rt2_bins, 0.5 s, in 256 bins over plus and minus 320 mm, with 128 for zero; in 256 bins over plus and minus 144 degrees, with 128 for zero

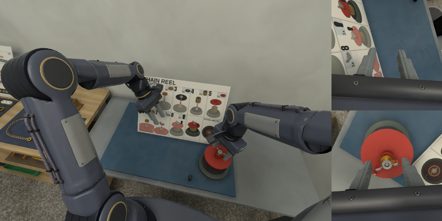R 392 -100 155, -1 1 -100, 69 72 0, 52. L 451 176 192, -13 -49 -86, -96 26 0, 38. Base. Camera 48 24 728, 63 19 -75, 29 -96 0

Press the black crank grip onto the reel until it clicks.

0 111 142 131 135 135 162 134 128 128 128 128 128 128 168 128 128 128
